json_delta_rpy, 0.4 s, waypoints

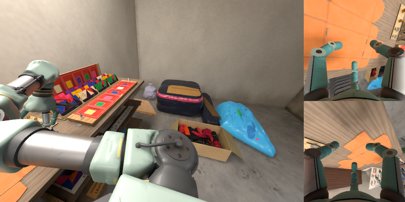R 589 -253 125, 18 37 -91, -23 92 33, 72, tips 0 -50 146, 35 20 147, -35 20 147. L 669 104 148, 30 -39 -87, 58 -66 49, 74, tips 0 51 147, 36 -21 147, -36 -20 147. Base. Head -75 33. Camera 51 -85 459, 22 -81 -54, -96 -27 1

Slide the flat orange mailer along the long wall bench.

{"right": {"position": {"x": 83.4, "y": 86.3, "z": -17.0}, "rotation": {"roll": 9.6, "pitch": -6.6, "yaw": 4.1}, "grip": 0.33, "thumb": {"thumb_x": 0.0, "thumb_y": 18.5, "thumb_z": 0.0}, "index": {"index_x": -10.0, "index_y": -5.5, "index_z": 0.0}, "middle": {"middle_x": 10.0, "middle_y": -5.5, "middle_z": 0.0}}, "left": {"position": {"x": 71.1, "y": 90.8, "z": -32.0}, "rotation": {"roll": -13.3, "pitch": -2.0, "yaw": 18.2}, "grip": 0.33, "thumb": {"thumb_x": 0.0, "thumb_y": -17.2, "thumb_z": 0.0}, "index": {"index_x": -11.0, "index_y": 6.0, "index_z": 0.0}, "middle": {"middle_x": 10.5, "middle_y": 6.0, "middle_z": 0.0}}, "base": {"forward": 0.1, "left": 0.1, "turn_left": 0.0}}
